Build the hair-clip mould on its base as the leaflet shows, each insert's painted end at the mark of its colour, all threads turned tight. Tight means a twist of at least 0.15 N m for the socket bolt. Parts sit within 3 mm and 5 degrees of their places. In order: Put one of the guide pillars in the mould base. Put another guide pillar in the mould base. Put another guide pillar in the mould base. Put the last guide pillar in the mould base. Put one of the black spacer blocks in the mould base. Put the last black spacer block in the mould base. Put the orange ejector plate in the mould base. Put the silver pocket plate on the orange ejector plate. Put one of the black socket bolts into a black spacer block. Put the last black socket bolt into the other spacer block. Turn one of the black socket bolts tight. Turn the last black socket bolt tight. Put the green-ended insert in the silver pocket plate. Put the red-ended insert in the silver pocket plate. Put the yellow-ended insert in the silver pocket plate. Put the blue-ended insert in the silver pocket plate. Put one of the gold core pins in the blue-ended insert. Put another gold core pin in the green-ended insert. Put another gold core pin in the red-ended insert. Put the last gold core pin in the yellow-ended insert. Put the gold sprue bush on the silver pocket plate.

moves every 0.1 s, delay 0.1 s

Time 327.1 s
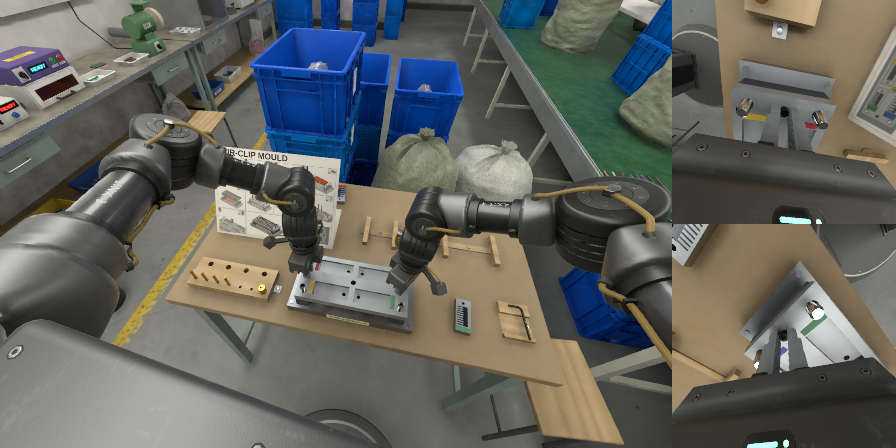C549 R544667338500600500417500445012e589569309 L480667350500600500543500590012e429565348

R500501499500559500500 L500500501500559500500
R500501499500558500500 L500500501501558500500e508489502
R500501499500558500500e502506498 L501500501501558500500
R499501499500559500500e500501500 L501500501501559500500e505494500
R499501499500558500500e499497501 L501500501500559500500
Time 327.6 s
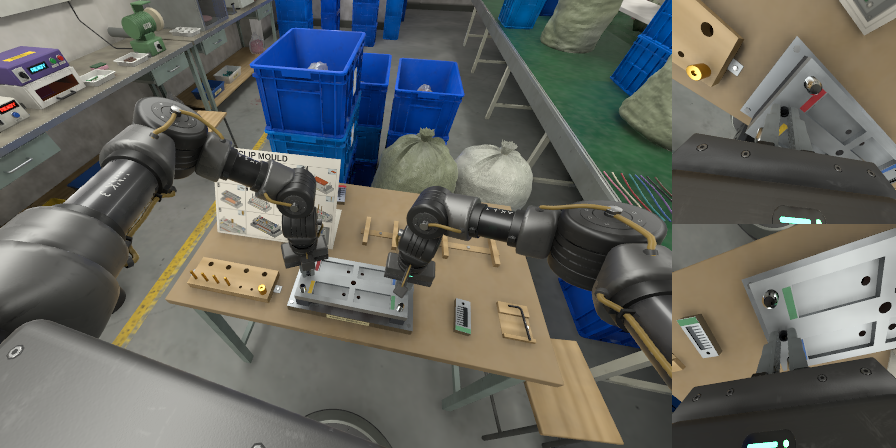C549 R544667338500600500410500544012e590574307 L480667350500600500600500508012e432560349

R499501499500558500500 L501500501500559500500e500500500
R499501500500558501500e500501500 L501500501500558500500
R499501500500558501500e500500500 L501500501500557499500e500499500
R499501500500558500500e499500500 L502500501500558499500e498503500
R499501500500558500500e498499501 L502500501500558499500
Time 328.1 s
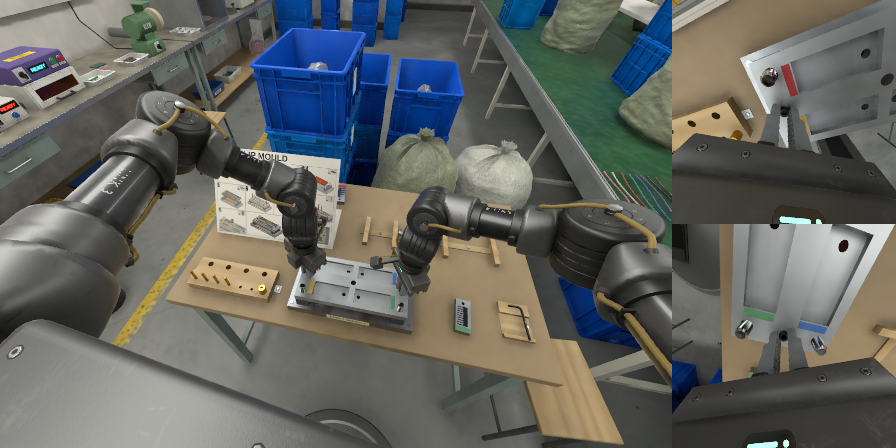C549 R544667338500600500493500600012e590574308 L480667350500600500557500418012e433559350

R499501500500558500500e501501499 L502500501500558499500e497504499
R499501500500558501500e500501500 L502500501500558499500
R499501501501558501500e501502499 L502500500500558499500e498503501
R499501501501558500500e500499500 L502500500500559500500
R499501501500555500500 L502500500500559500500e502498500
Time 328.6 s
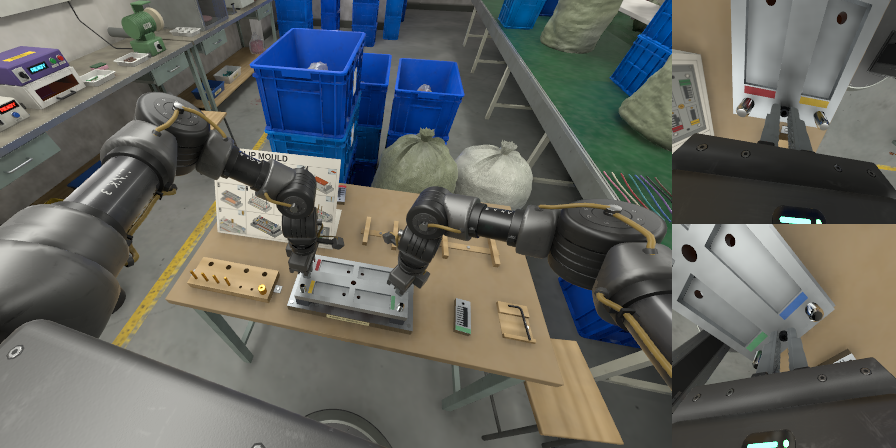C549 R544667337500600500583500556012e590574307 L480667350500600500458500409012e433559350

R499501501500547500500 L502500500500558500500
R499501501501534500500 L502500500499546499500
R499501501501517501500 L502500500499524500500
L501500500500508500500
hold
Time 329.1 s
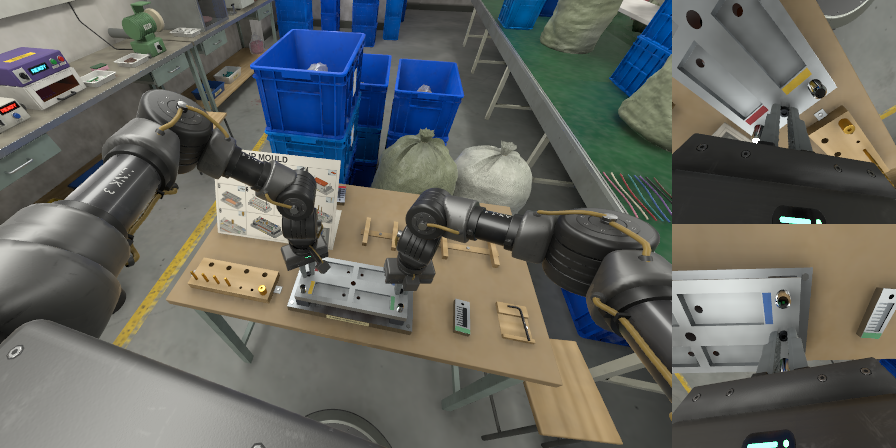C549 R544668337500600500600500499012e590578306 L480668350500600500408500461012e435558350

hold
R500500500500500500500
hold
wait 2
R500500501500491500510 L501500500500491499510
R499501501500481500508 L501500500500481499508
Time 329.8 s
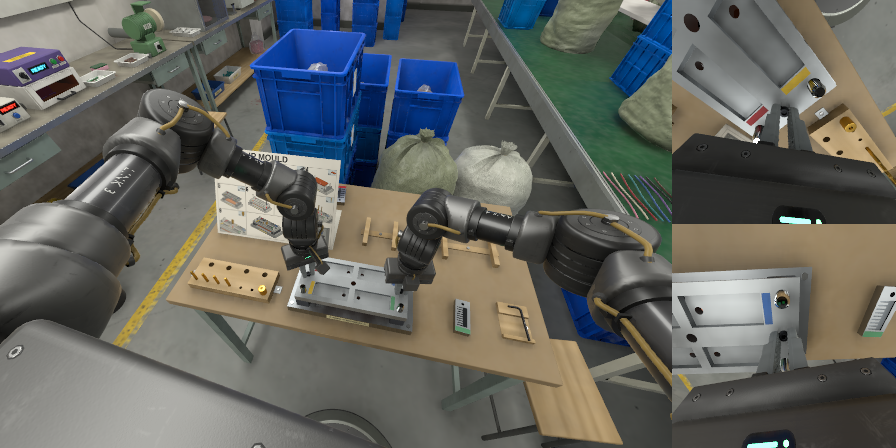C549 R544668337500600500600500503012e590578306 L480668350500600500409500459012e434558350

R499501501500465500500 L501500500500465500500
R500500500500451500500 L501500499500451500500
R501499500500443500500e497484505 L500500499500444500500
R500499500500442500500 L499500500500442500500
R500499500500441500500 L499500500500441500500
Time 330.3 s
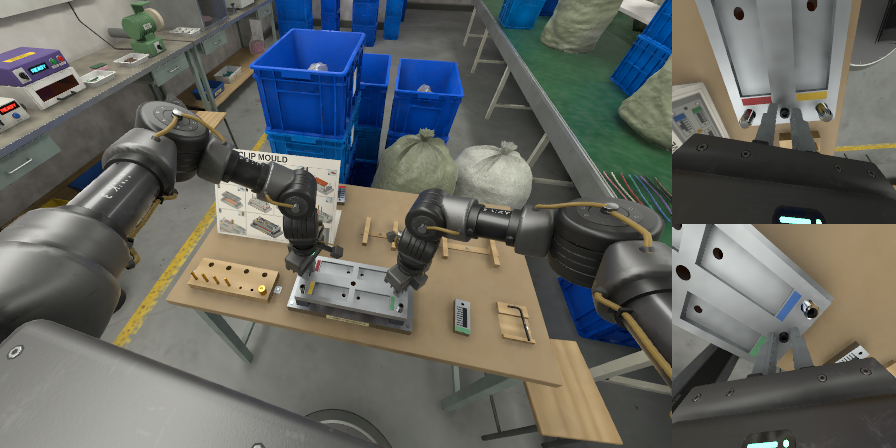C549 R544669337500600500565500576020e589572308 L480668350500600500469500405020e431564349

R499500500500441500500 L500500500500441500500
R500500500500441500500e494483505 L500500500500441500500e495509498
R501500499500442500500 L500500500500441500500
R501499500500442500500 L500500500501442500500
R499499500500441500500 L500500499500442500500
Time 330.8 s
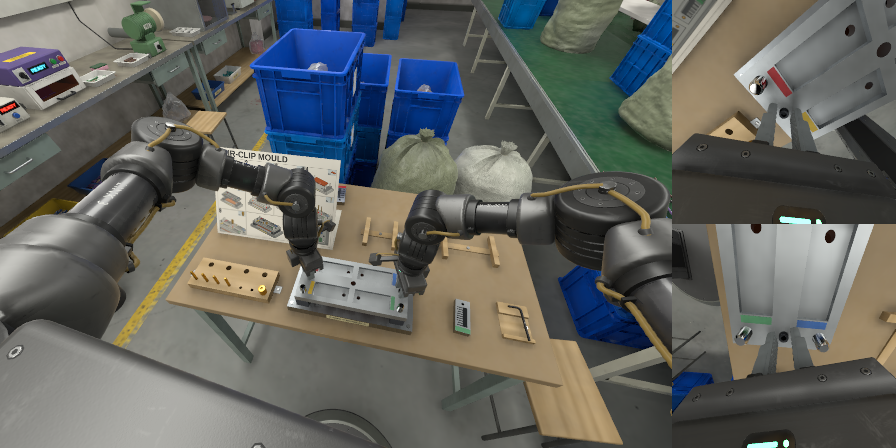C549 R544668337500600500466500594020e586564310 L480668350500600500567500426020e427569348

R499500500500442500500e490484504 L500500499500442500500
R500499500500442500500 L500500500500441500500
R500499500500442500500e495492502 L500500500500442500500
R500500500500442500500e500500500 L500500500500442500500
R501500500500442500500e501502500 L501499500500442500500e501501500
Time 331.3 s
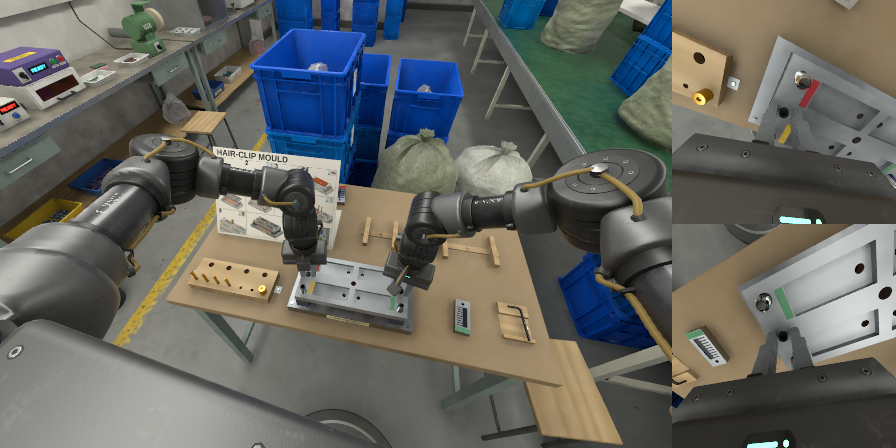C549 R544668337500600500402500519020e583559311 L480668350501600500598499520020e425575346

R501500499500442500500e499499500 L501500499500442500500e502498501
R500500499500442500500e500499500 L501499500500442500500
R500500500500442500500e500501500 L500500499500442500500e501497501
R500499500500442500500e501501500 L499500500500442500500
R500499500500441500500e500500500 L500499500500441500500e501500500
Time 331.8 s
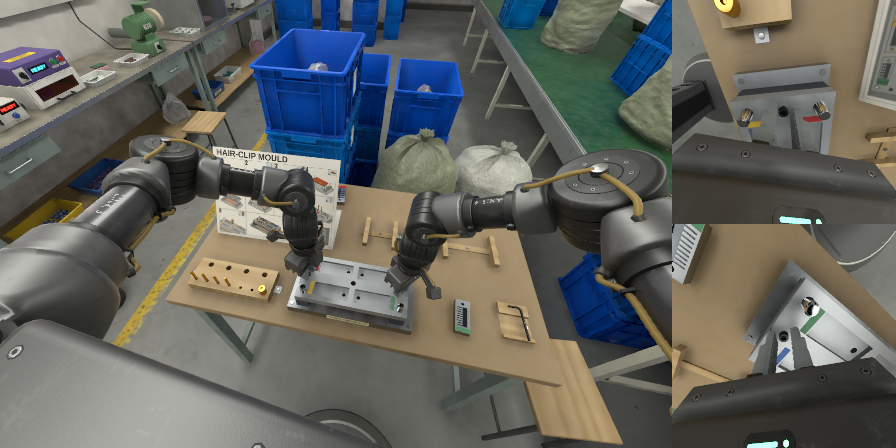C549 R544668337500600500434500425020e583559311 L480668350500600501532499595020e426574346

R500500500500442500500e500500500 L500500500499441500500e500500500
R500500500500442500500e500500500 L500500500499442500500
R500500500500442500500e500500500 L500500500500442500500e500500500
R500500500500443500500e499500500 L500500499500442500500e501498501
R500500500500450500500e498499501 L500499500500442500500
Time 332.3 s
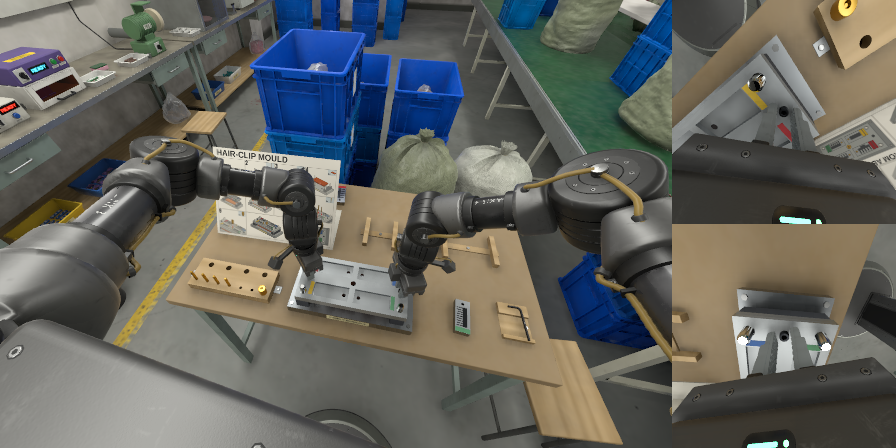C549 R544668337500600500531500405020e583559311 L480668350500600500434500575020e426574346

R500499500500459500500 L500499500500445500500
R500499499500475500500 L500500500500463500500
L500501499500484500500
hold
hold
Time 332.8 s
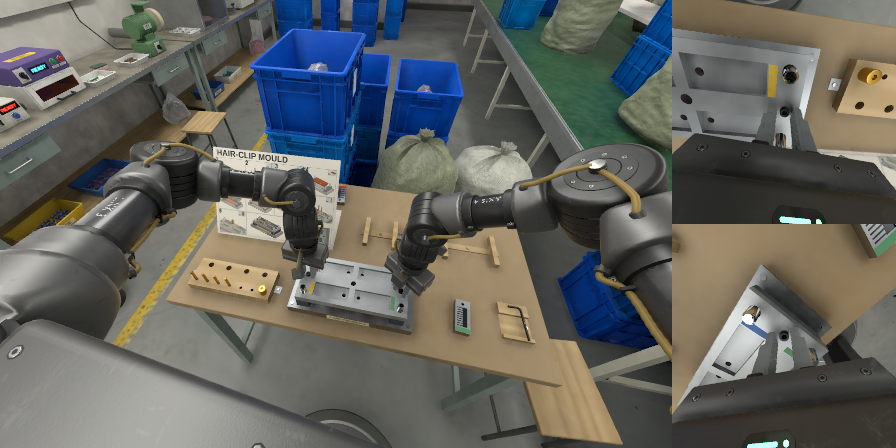C549 R544668337500600500565500424020e582557312 L480668350500600500405500530020e425576346

hold
hold
R500500500500508500480 L500499500500508500480
R500500500500518500500 L500499500500518500500
R500500500500535500500 L500500500500535500500
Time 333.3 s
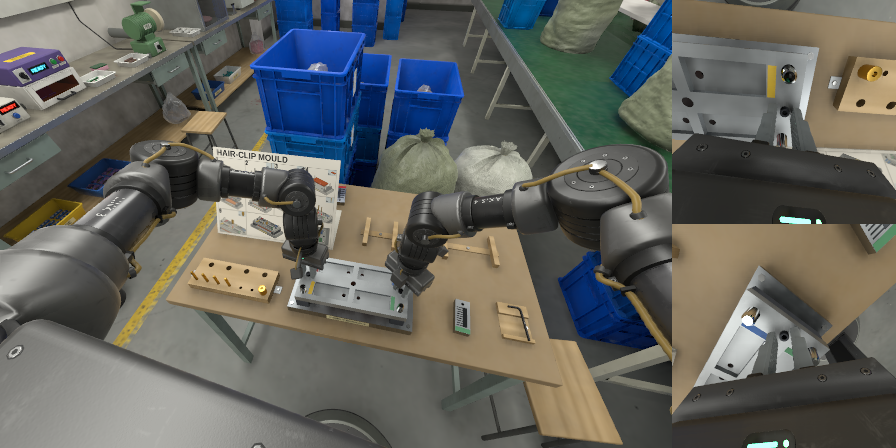C549 R544668337500600500556500417012e583558311 L480668350500600500409500541012e425576346

R500500500500549500500 L501500500500549500500e503490503
R500500500500557500500 L501500500500557500500
R500500500500557500500 L500500500500558500500
R500500500500558500500 L500500500500558500500e504489503
R500500500500559500500 L500500500500558500500
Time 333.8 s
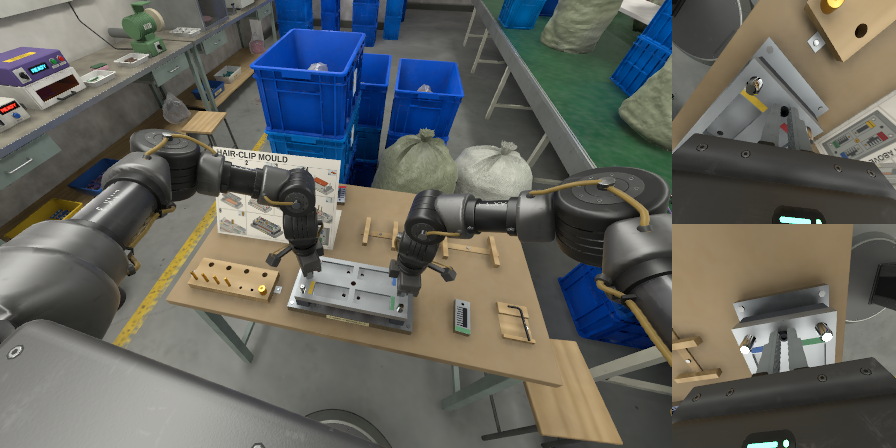C549 R544668337500600500464500407011e587566310 L480668350500600500482500598012e427571347

R500500500500558500500 L500500500500558500500
R500500500500558500500 L500500500500558500500e505490502
R500500500500558500500 L500500501500558500500
R499500500501558500500 L500500501500558500500e508486503
R499500500501558500500 L500500501500559500500
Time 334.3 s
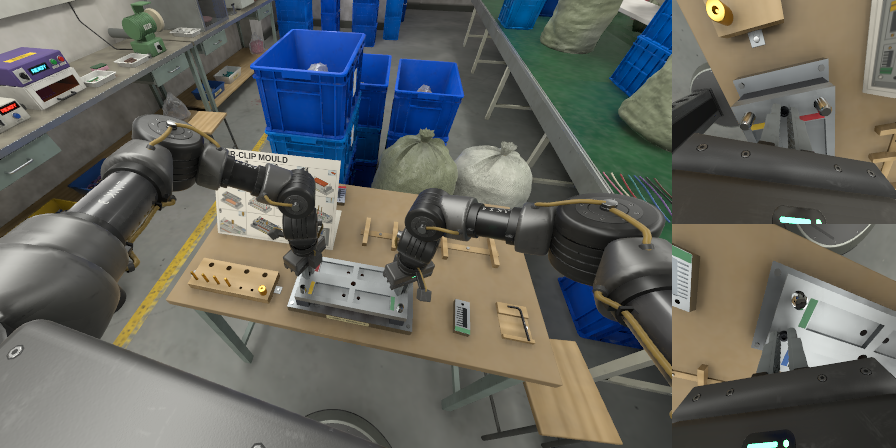C549 R544668338500600500401500484011e589574308 L480668350500600499575500566012e430565349

R499500500500558500500e501506498 L500500501501558500500
R499500500500558501500e501497500 L501500501501558500500
R499500500500559501500e501498500 L501500501501559500500
R499500500500558500500e500502500 L501500501500558500500e502497499
R499500500500558500500e500502499 L501500501500558500500
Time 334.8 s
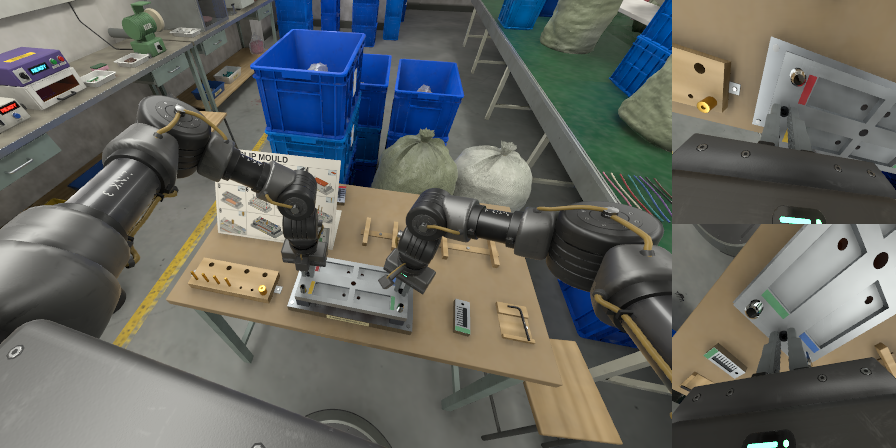C549 R544668338500600500437500577011e590576307 L480668350499600500595500468012e433560349

R499500500500558501500e500498501 L501500501500558499500e497503500
R499500500500558501500e500498501 L501500501500558499500
R499500500500559500500e500499500 L501500501500559499500e498502500
R499500500500558500500e500503499 L501500501500558499500e499502500
R499500500500558500500e499502500 L502500501500558499500
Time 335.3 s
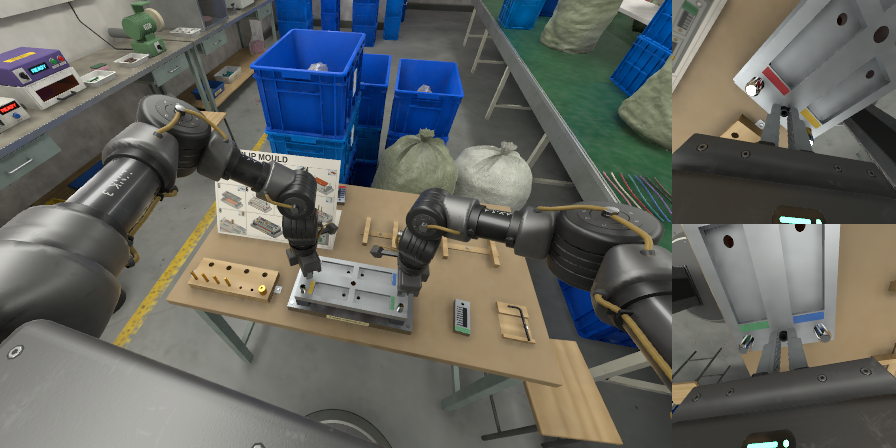C549 R544668337500600500535500594011e590575307 L480668350500600500520500402012e432561349

R499500500500558500500e500499500 L502500500500558499500e500501500
R499500500501559500500e500500500 L500500500500560500500e499502500
R499500501501556500500e500498500 L499500501500557500500e497505500
R499500501500541500500 L499500501500543500500
R499500501500525500500 L500500501501529500500
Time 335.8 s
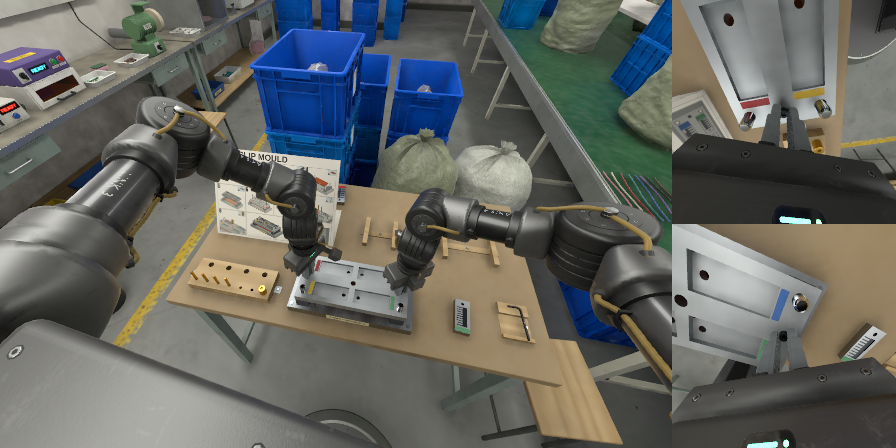C549 R544669337501600500596499526011e589575307 L480669350500600500432500427011e432561349

R500500500500493500500 L500500500500493500500
hold
hold
hold
hold
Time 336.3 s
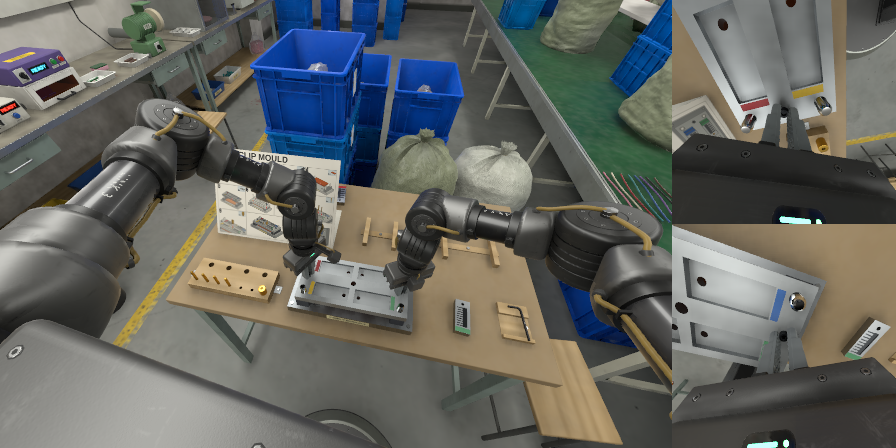C549 R544669337501600500595499532011e590575307 L480668350500600500436500423011e432562349

R500500500500492500510
R500500500500482500508
R500500500500465500500
R500500500500451500500
R500500500500443500500e494483506
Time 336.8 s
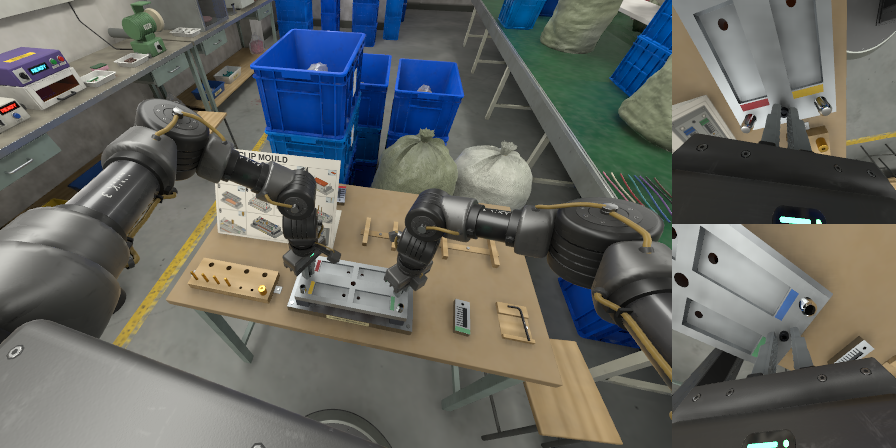C549 R544669337501600500571499570019e589573308 L480668350500600500436500423011e432562349

R500500500499442500500
R500499500499442500500
R500499500500442500500
R500500500500442500500
R500500500500442500500e490483505
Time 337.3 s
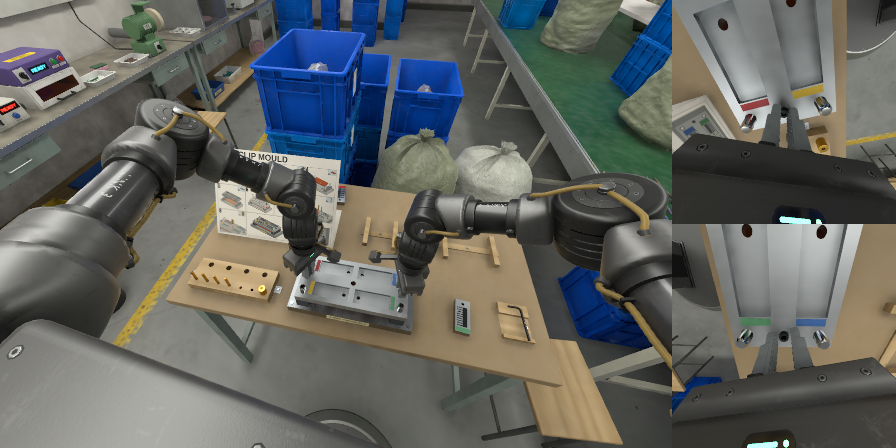C549 R544668337501600500475500597019e586565310 L480668350500600500436500423011e432561349

R500500500500442500500
R500499500500442500500
R500500500499442500500e496494501
R500500500499441500500e499499500
R500500500500442500500e503503499
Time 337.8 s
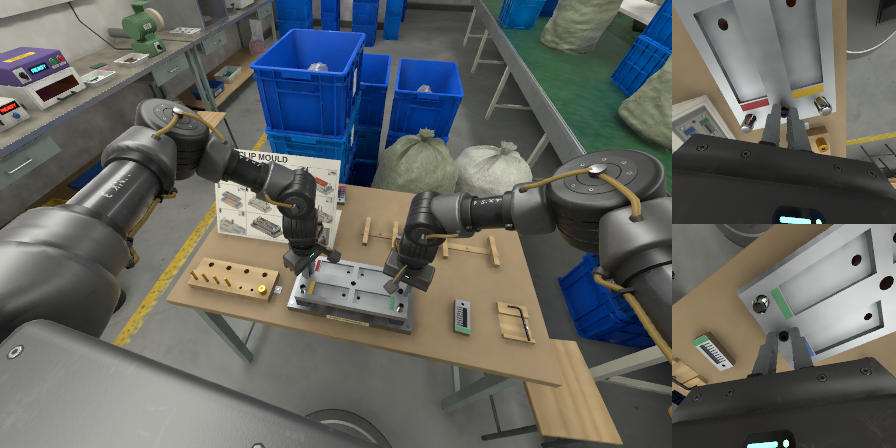C549 R544669337501600500404501528019e582559311 L480668350500600500436500423011e432562349

R500500500500441500500
R500500499500441500500e500498500
R500500500499444500500e501500499
R500500500499454500500e502503499
R500500500500467500500
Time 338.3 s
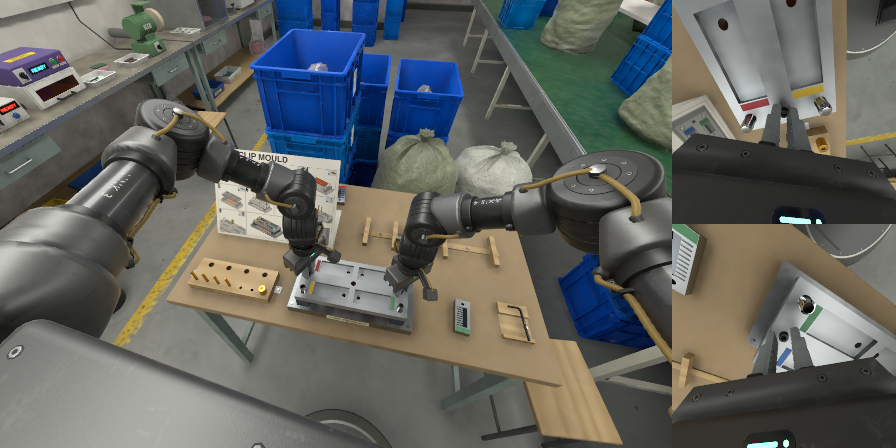C549 R544669337501600500423500436019e583559311 L480669350500600500436500423011e432562349

R500500500500482500500
hold
hold
hold
R500500499500508500480
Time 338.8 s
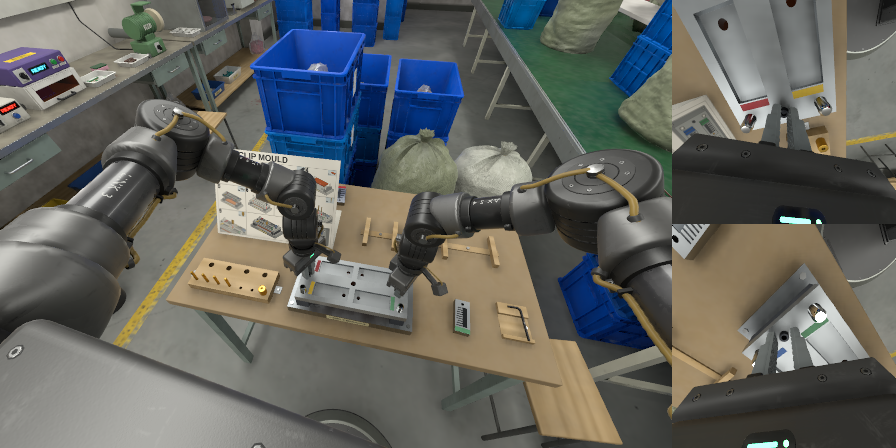C549 R544669337501600500435500424019e582559312 L480669350500600500437500423011e432562349

R500500499500518500500
R500500500500535500500
R500500500501549500500
R500500500501556500500
R500500500501558500500
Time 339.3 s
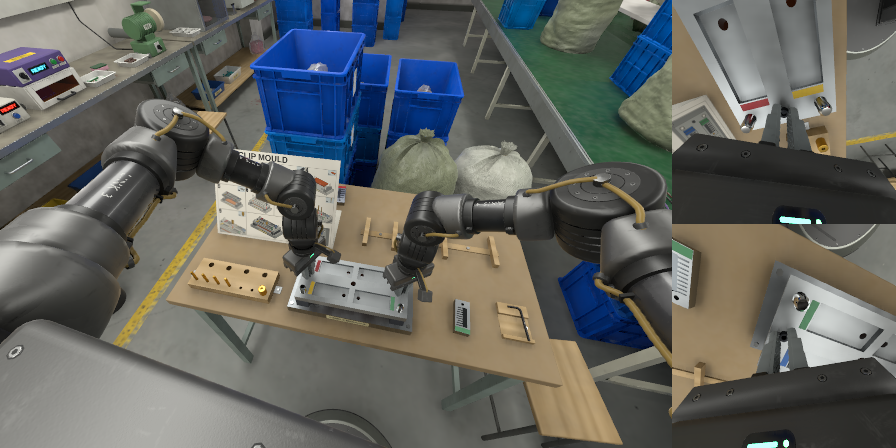C549 R544669337501600500402501480012e586564310 L480669350500600500436500423011e432562349

R500500500500559500500
R500500500500558500500
R500500500500558500500e505513496
R500499500501559500500
R500499500501559500500
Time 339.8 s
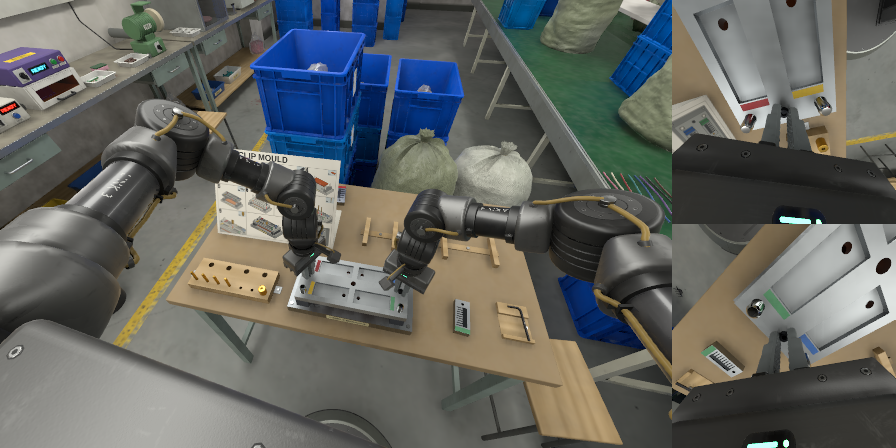C549 R544669337501600500434501575012e589572308 L480669350500600500437500423011e432562349

R500499500501558500500
R500499500500557500500e502505498
R500499500500558500500e502499499
R500499500501559500500e500497501
R500499500501558500500e500497501
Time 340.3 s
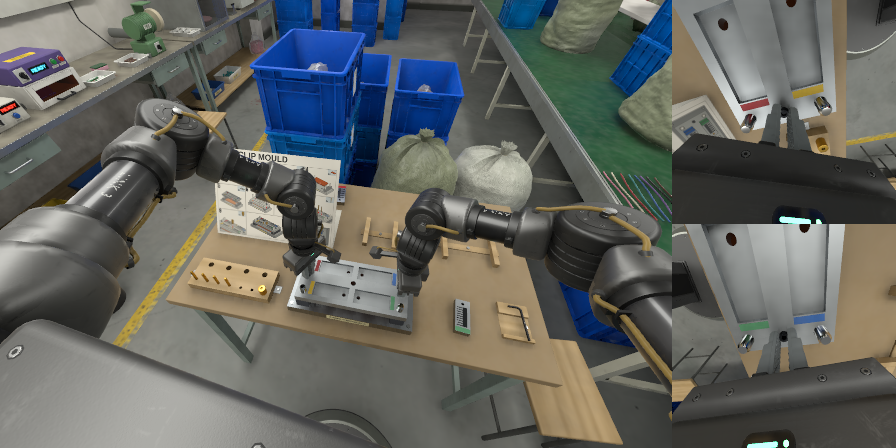C549 R544669337501600500531500595012e590575307 L480668350500600500437500423011e432562349

R500499500501559500500e499499501
R500499500500558500500e500500500
R500499500500559500500e501502499
R500499500501555500500
R500499500501539500500
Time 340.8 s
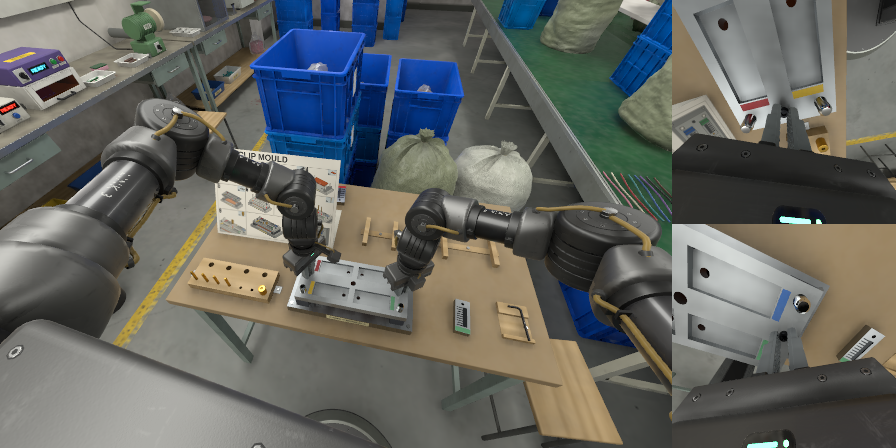C549 R544669337501600500597499523012e590576307 L480668350500600500437500423011e432562349

R500500500500494500500
hold
hold
hold
hold
R500500499500500500522 L500500500500500500513
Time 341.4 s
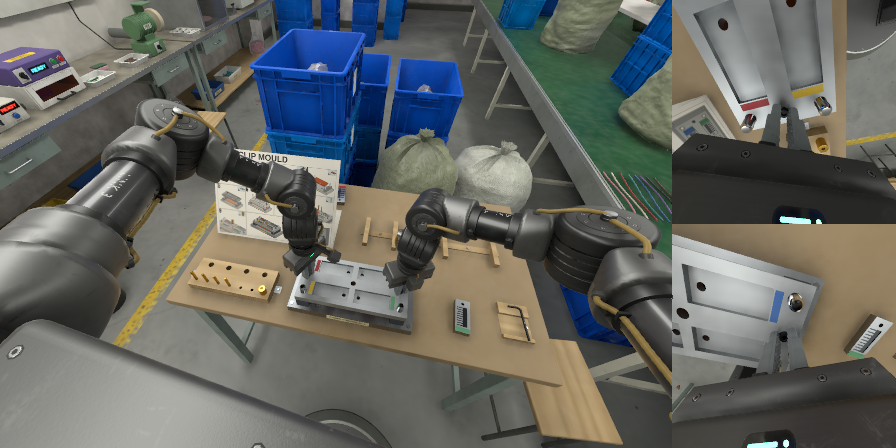C549 R544669337501600500596499528012e590577307 L480668350500600500436500423011e432562349

hold
hold
hold
R500498500 L500498499
R502483500e503480504 L500485500
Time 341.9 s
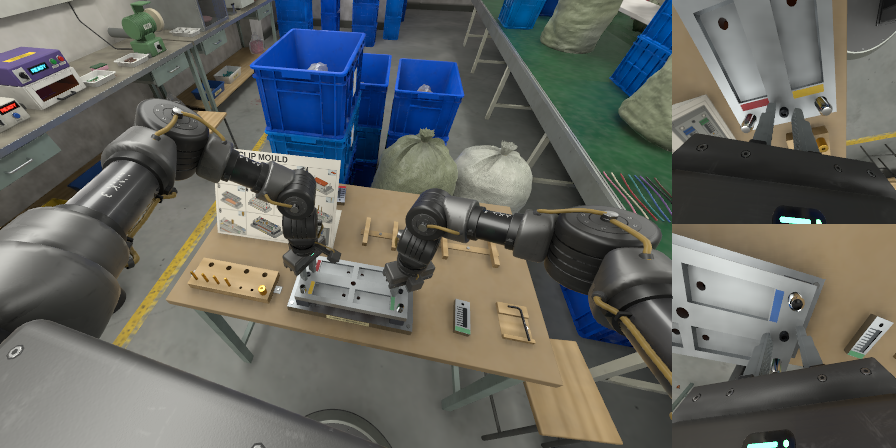C549 R544669337501600500596499528034e590577307 L480668350500600500437500423024e432561349

R506467499499502500500e509462505 L498470501
R523470496499508500500e523463499 L486468505
R540486490499515500500e536481490 L470477507
R552501488500519501500e547498481 L461490511
R555509489500520500500e546506477 L463499512500500500500
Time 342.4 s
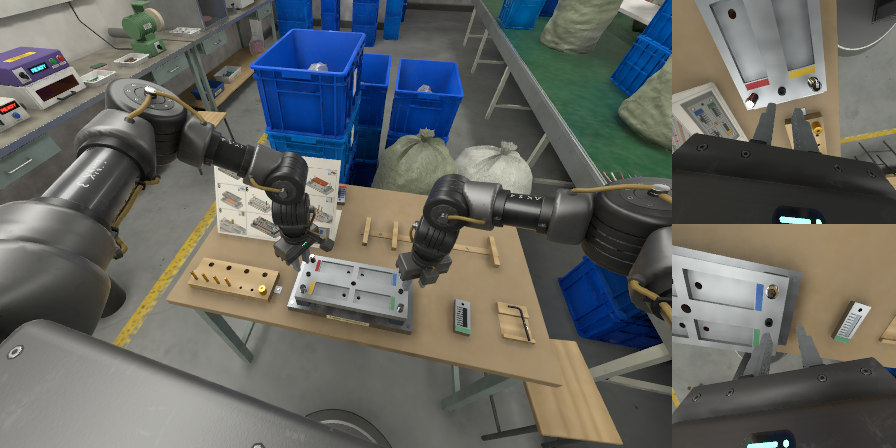C549 R555659335500600500599500514034e604565304 L472657352500600500436500423024e420552348

R555514489500520500500e541510476 L475503508
R554515489500520500500e538509475
R550521489500519500500e533516474
R546528490500517500500
R530533493500511500500
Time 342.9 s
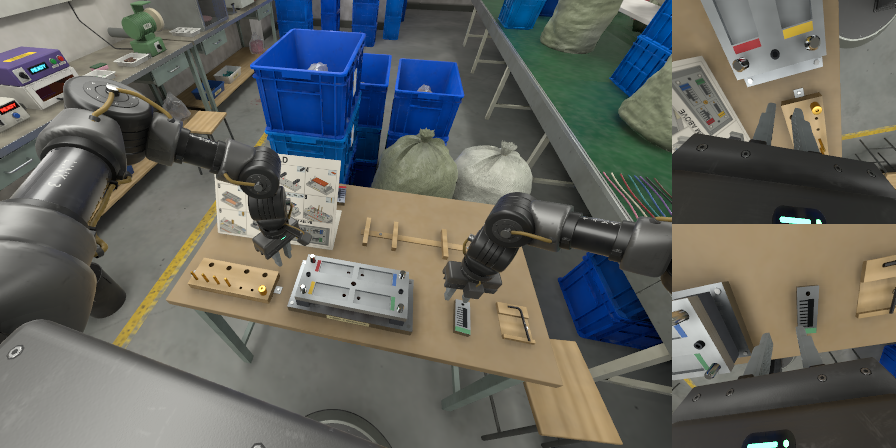C549 R582667330500600500598500479034e622572291 L464658355500600500437500423024e415552347

R514532497
R502521500
hold
R499500501
hold
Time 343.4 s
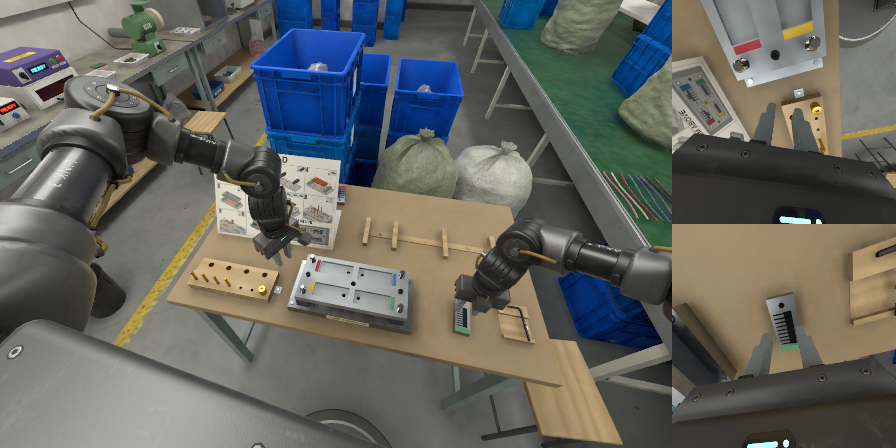C549 R588678328500600500596500472034e623578289 L464658354500600500437500423024e415552346

hold
hold
R499500500500500500524
hold
hold
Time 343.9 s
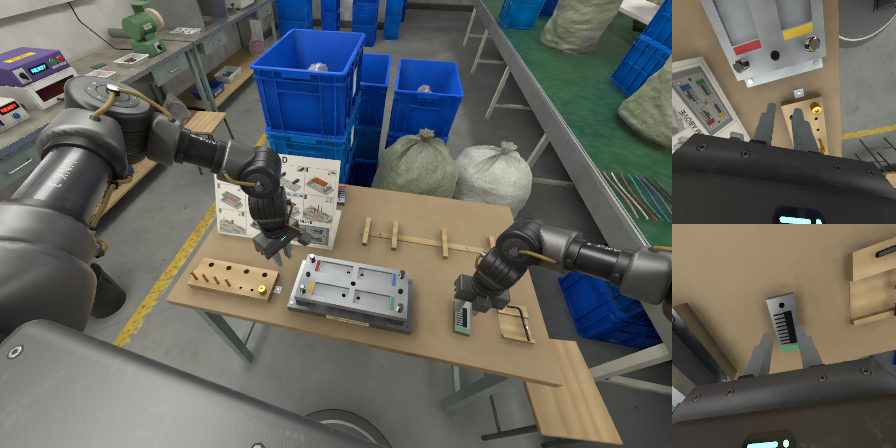C549 R588678329500600500596500472043e622578289 L464658355500600500437500423024e415552346

hold
hold
hold
R501502500
R502507499500501500500
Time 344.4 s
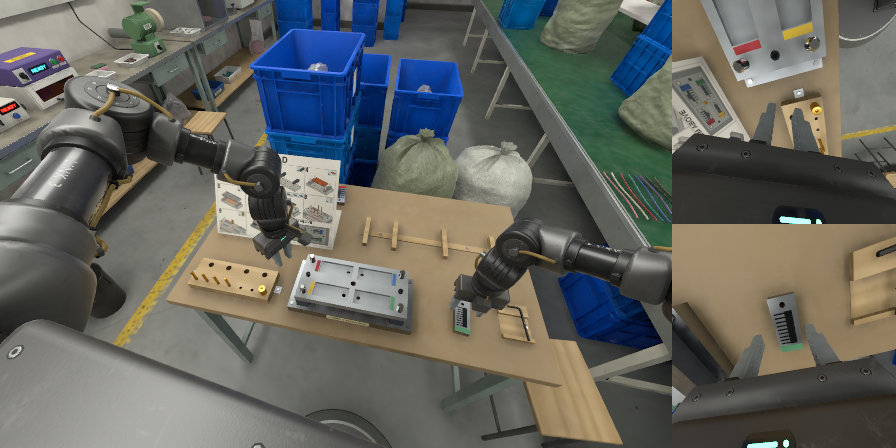C549 R588678329500600500596500472058e622578289 L464658355500600500437500423024e415552346

R502512498
R502514497500501500500
R502515498
R501517499
R500515499
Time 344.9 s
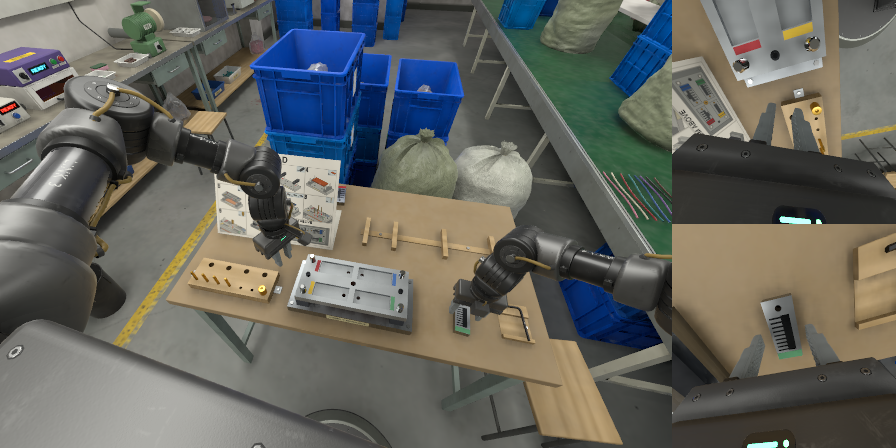C549 R589685328500600500596500471058e621583289 L464658355500600500437500423024e415552346

R500508500
hold
hold
hold
R500500499500500500460
R500500499500500500460
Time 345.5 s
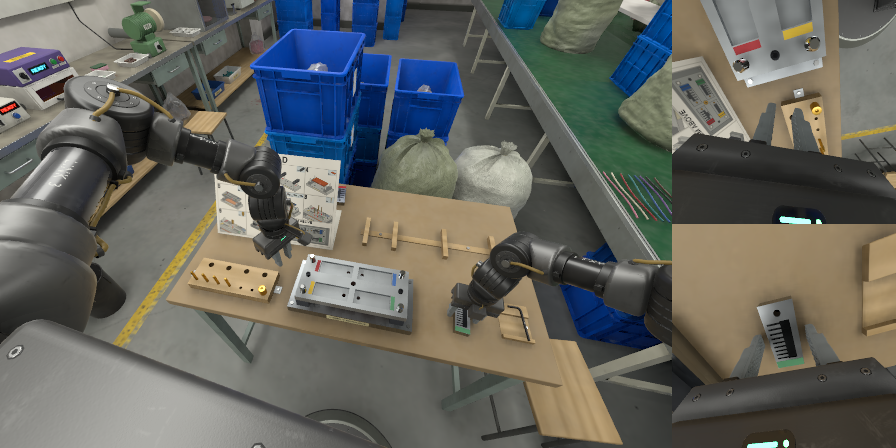C549 R589688328500600500596500471058e620584288 L464658355500600500437500423024e415552346

R500500500500500500460
R500500500500500500460
R500500500500500500460
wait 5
R500495500
R500489500
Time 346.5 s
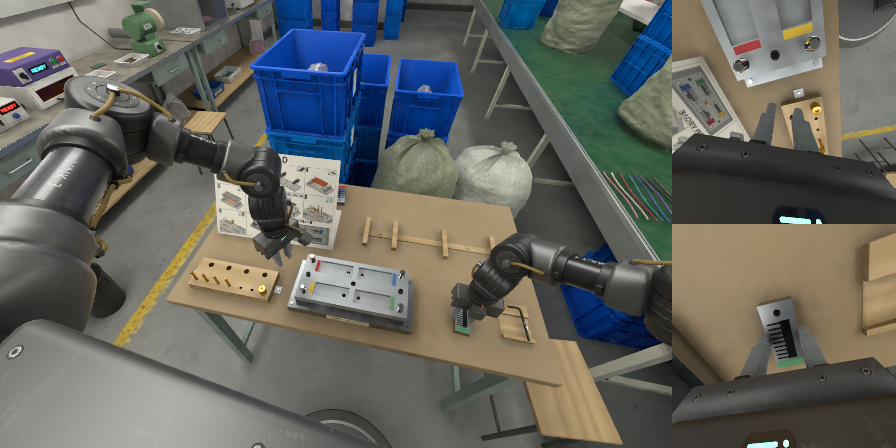C549 R589688328500600500596500471040e621584288 L464658355500600500437500423024e415552346

R500475501e507482502
R499462501500499500500e510474502
R493451501500495500500e508468505
R484450500500489500500
R472461502500480500500
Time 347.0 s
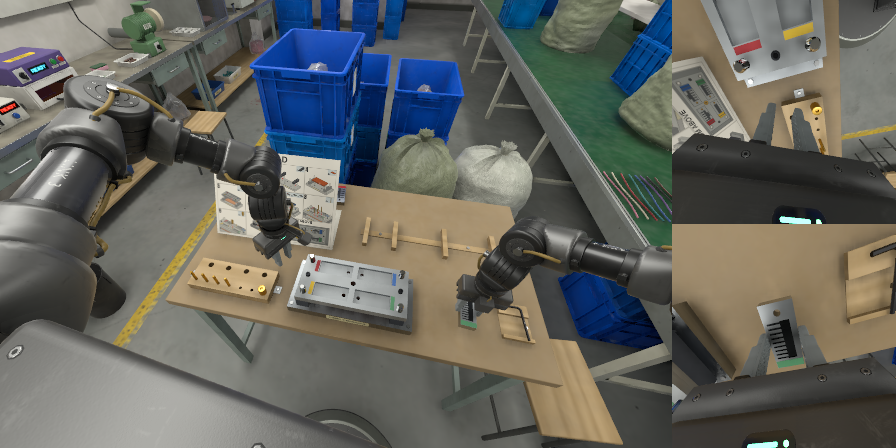C549 R587671328500600500597500476040e624572290 L464657355500600500437500423024e414552346

R461474503500472500500
R456483503500469500500
R455485504500468500500
R456487503500468500500
R457487503500469500500e468488520
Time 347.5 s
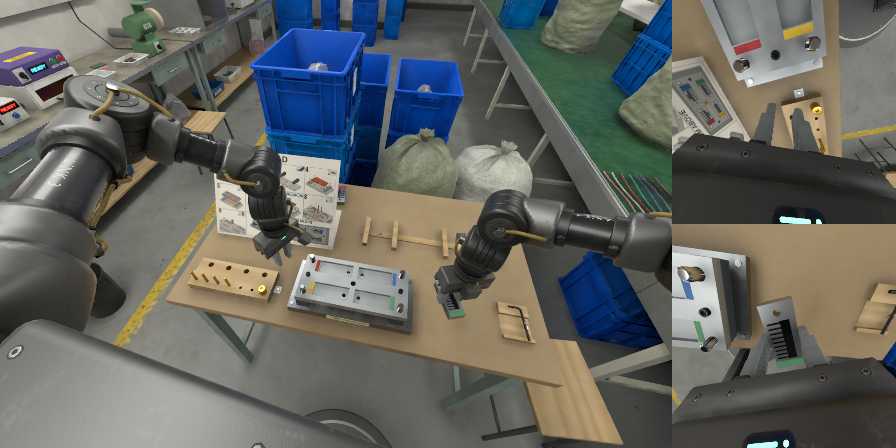C549 R567660329500600500597500526040e611566300 L464657354500600500437500423024e415552346

R457488502500469501500e467488519
R457489502500468501500e465489518
R457490502500469500500e464491516
R456491503500469500500e461490515
R457492503500468500500
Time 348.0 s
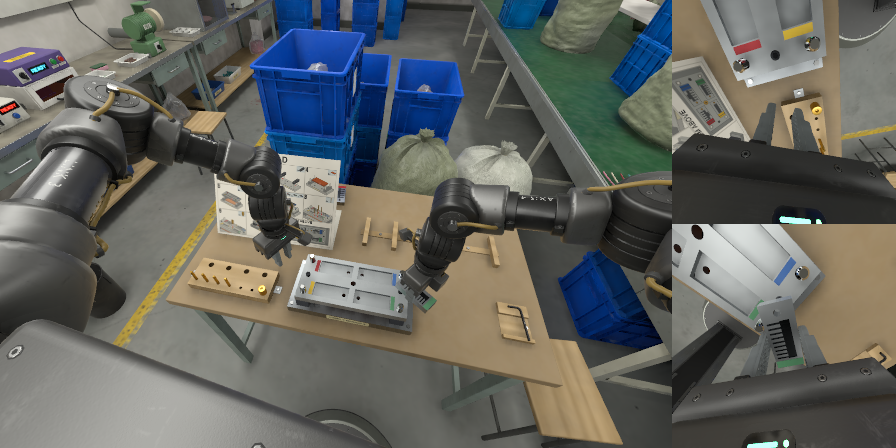C549 R545656330500600500568500574040e593561309 L464658354500600500437500423024e415552346

R458494503500468500500
R459503502500470500500
R464514502501474501500
R477523500500484501500
R491525500500493500500
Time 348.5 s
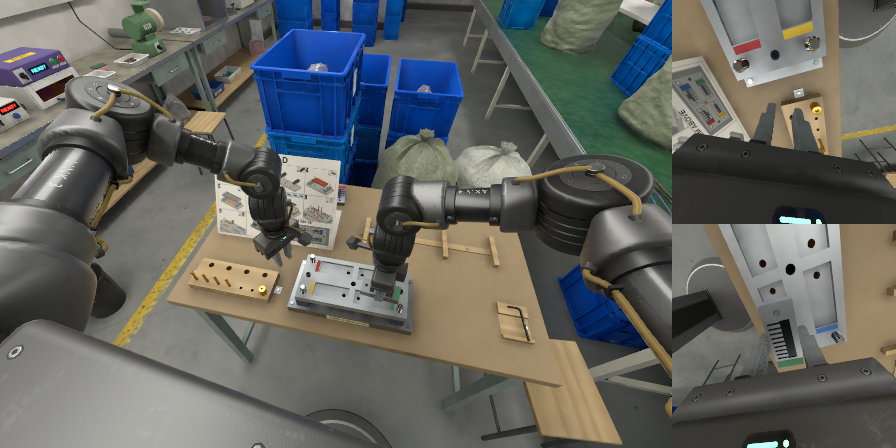C549 R525659332500600500522500598040e575563312 L464658355500600500437500423024e415552346

R500516500
hold
hold
hold
hold
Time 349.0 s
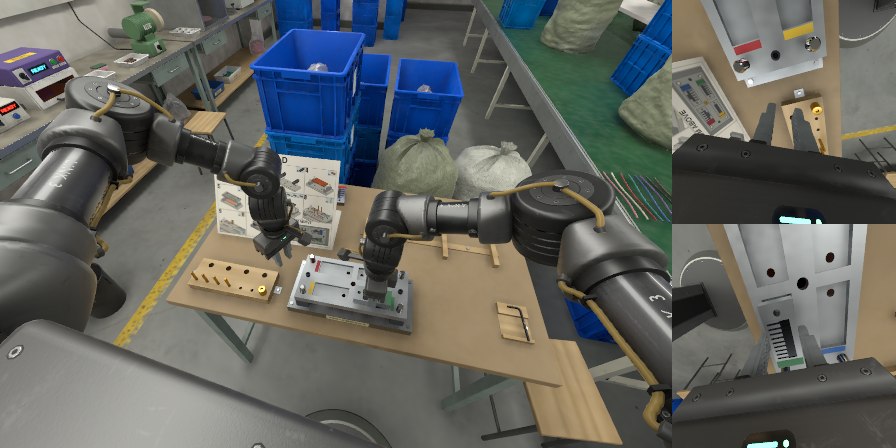C549 R524665332500600500519500598040e573566312 L464658355500600500437500423024e415552346

hold
R500499499
R500500499500501500500
R499501499
R499502499
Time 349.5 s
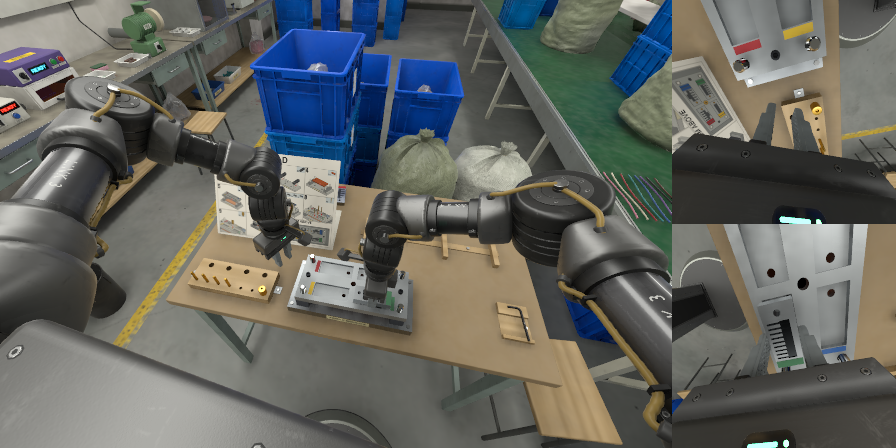C549 R524665331500600500520500598040e573567312 L464658355500600500437500423024e415552346

R499504499
R500504499
R500504500
R500504500
R500506500
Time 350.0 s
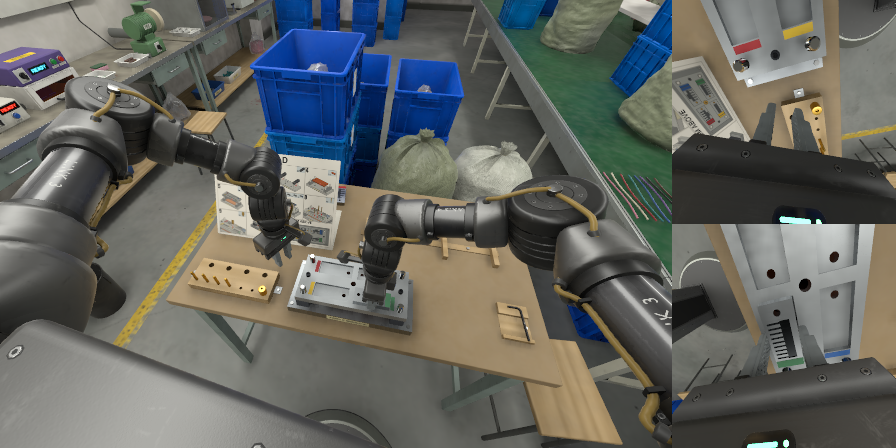C549 R524667331500600499520501598040e572569312 L464658355500600500437500423024e415552346

R500508500
R500511500
R500513500
R500516500
R500518500
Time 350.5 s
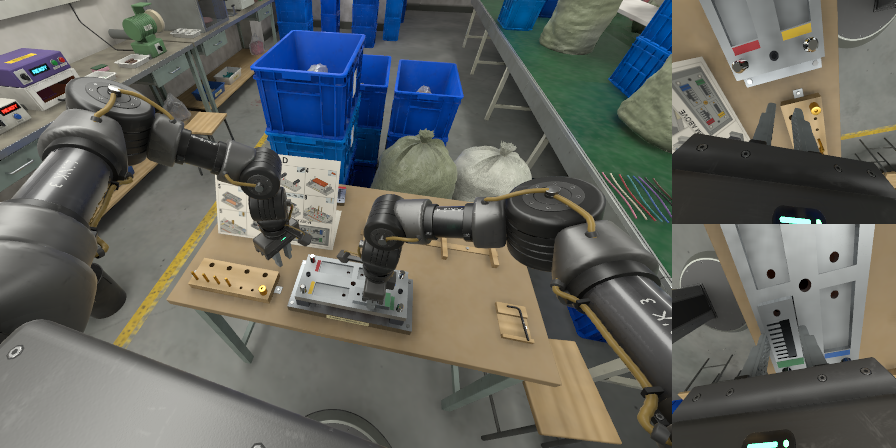C549 R524668333500600500520500598040e572569313 L464658355500600500437500423024e415553348

R500520499
R500499502
L500501502
R500497502500500500500
L500499499
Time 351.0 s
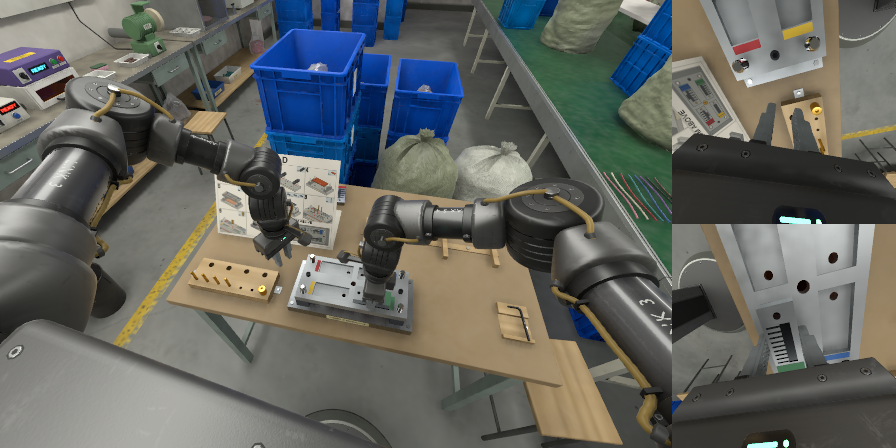C550 R524669332500600499520501598040e572570311 L464658354500600500437500423024e415552346

hold
hold
R500494500
R500489501
R500487500
